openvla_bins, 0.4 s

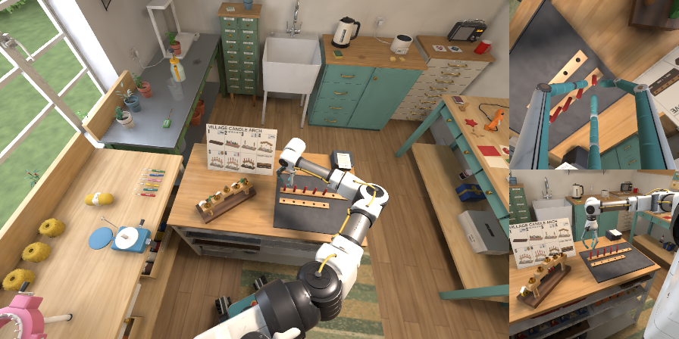R 179 69 1214, -1 56 83, -17 -82 55, 29, tips 0 -21 200, 18 11 199, -18 10 199. Base. Camera 1175, 0 -56 -83

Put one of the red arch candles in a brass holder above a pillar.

129 128 129 128 128 128 42 128 128 128 128 128 128 128 128 128 128 128 128
